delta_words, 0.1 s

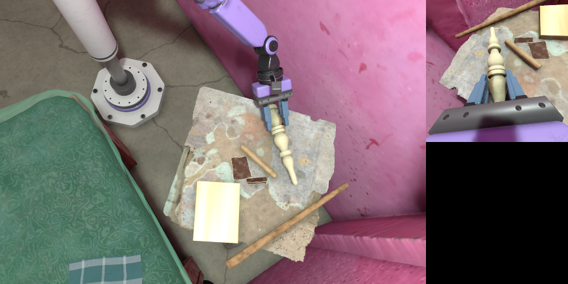R 188 892 293, 21 64 -74, -96 0 -28, 39. Camera 1639, 1 97 26, 100 -1 0

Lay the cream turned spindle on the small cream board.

R left 21 up 25 near 27 close 39
